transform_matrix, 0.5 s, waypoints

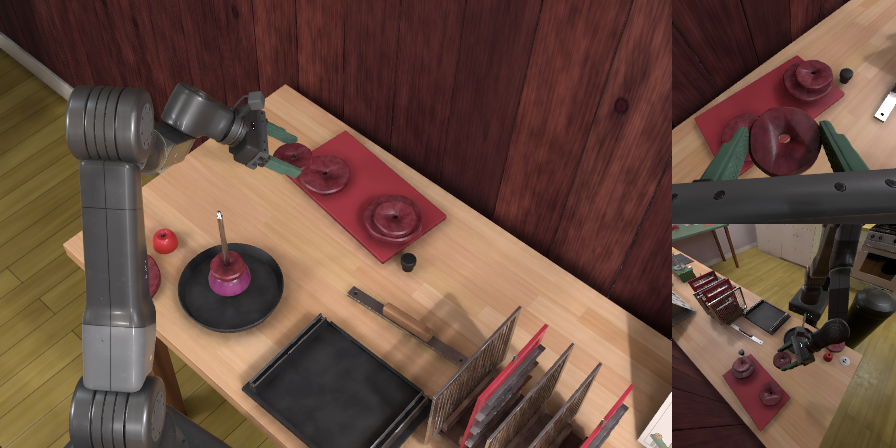R 643 106 183, 50 -58 -64, -76 -64 -1, 70. Base. Camera -244 -587 1420, 51 34 -79, 56 -83 0
matrix: 0.408 -0.765 0.499 0.643 -0.495 -0.644 -0.583 0.106 0.767 -0.009 -0.641 0.183; gripper: 0.070
base: 0.000 0.000 0.000

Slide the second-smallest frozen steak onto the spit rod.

matrix: 0.395 -0.785 0.478 0.487 -0.503 -0.619 -0.603 0.100 0.769 -0.003 -0.639 0.290; gripper: 0.061
